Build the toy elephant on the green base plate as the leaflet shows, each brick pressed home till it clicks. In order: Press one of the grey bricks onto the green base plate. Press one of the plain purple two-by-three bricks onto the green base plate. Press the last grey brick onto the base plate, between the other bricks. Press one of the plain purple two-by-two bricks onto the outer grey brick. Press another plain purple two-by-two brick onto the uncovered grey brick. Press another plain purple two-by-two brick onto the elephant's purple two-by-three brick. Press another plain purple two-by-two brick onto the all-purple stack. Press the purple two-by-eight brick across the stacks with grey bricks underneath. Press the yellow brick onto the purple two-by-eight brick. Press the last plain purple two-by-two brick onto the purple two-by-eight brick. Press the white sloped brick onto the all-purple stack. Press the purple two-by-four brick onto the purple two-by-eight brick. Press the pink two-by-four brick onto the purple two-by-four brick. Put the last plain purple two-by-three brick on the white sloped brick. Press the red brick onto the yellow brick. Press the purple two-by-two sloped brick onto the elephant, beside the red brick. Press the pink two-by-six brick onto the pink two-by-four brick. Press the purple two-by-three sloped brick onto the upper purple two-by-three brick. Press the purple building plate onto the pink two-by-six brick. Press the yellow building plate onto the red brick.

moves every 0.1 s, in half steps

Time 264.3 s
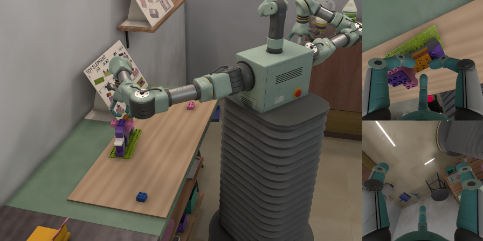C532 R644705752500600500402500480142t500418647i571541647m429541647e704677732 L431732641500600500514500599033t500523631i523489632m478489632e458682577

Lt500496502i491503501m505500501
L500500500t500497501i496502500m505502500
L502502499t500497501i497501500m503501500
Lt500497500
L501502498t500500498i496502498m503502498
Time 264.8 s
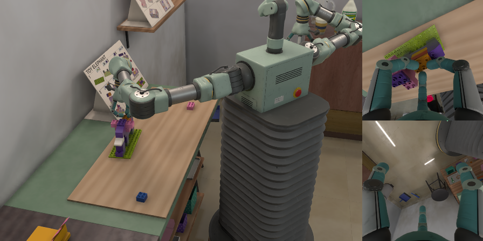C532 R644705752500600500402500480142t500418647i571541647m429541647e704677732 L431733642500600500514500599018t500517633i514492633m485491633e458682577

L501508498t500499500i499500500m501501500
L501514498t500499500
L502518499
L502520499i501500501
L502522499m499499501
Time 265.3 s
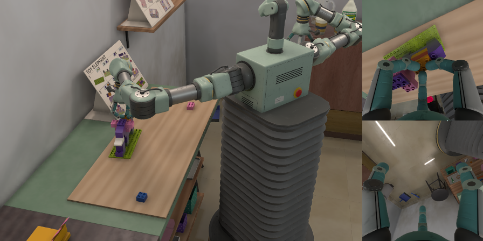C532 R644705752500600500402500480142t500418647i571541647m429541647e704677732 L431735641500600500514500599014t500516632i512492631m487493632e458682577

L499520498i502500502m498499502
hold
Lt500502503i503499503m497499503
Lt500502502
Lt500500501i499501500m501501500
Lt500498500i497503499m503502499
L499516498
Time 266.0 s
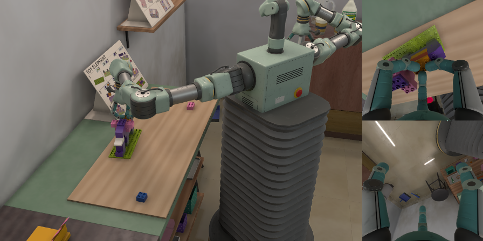C532 R645705752500600500402500480142t500418647i571541647m429541647e704677732 L431735642500600500514500599012t500514630i512492630m488493630e458683577

L501504498t500500501i499502500m501501500
L501488498t500503503i503499503m498499503
L501460498t500505504i505497504m495498504
L505430496t500508503i507495503m493496503
L530412489t500513501i513492501m487493501
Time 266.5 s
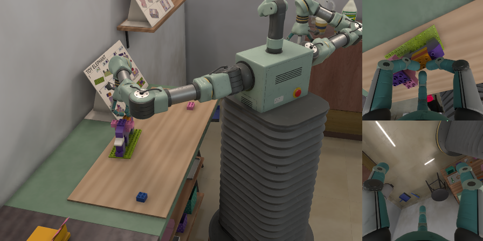C532 R644705752500600500402500480142t500418647i571541647m429541647e704677732 L431730642500600500514500599017t500517633i514492632m486492632e458682578

L559410482t500517503i518489507m482490507
L586420474t500518510i522488514m478488514
L600434470t500519513
L600456470i510494508m490494508
L588476474
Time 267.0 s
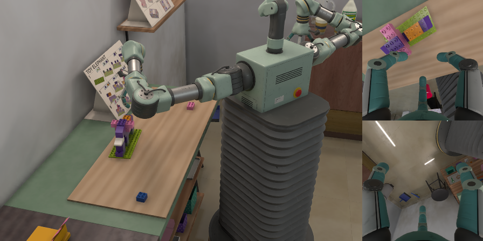C532 R644705752500600500402500480142t500418647i571541647m429541647e704677732 L448714637500600500514500599072t500544645i538478646m461478646e461678572

L565498480i501499501
L542514485
L520516492
hold
hold
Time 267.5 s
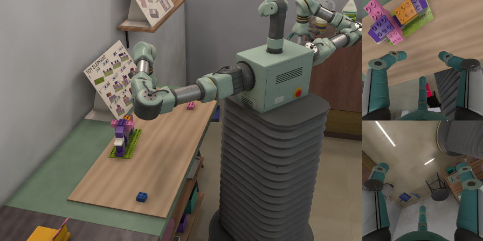C532 R644705752500600500402500480142t500418647i571541647m429541647e704677732 L457715634500600500514500599076t500546646i539477647m460477647e464677567

L502498499
hold
hold
hold
hold
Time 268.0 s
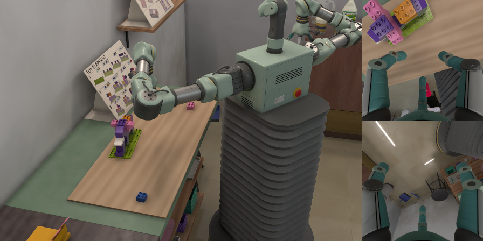C532 R644705752500600500402500480142t500418647i571541647m429541647e704677732 L457715634500600500514500599076t500546646i539477647m460477647e464677567

hold
hold
hold
hold
hold
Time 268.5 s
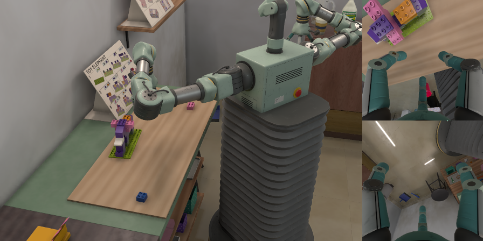C532 R644705752500600500402500480142t500418647i571541647m429541647e704677732 L457715634500600500514500599076t500546646i539477647m460477647e464677567

done
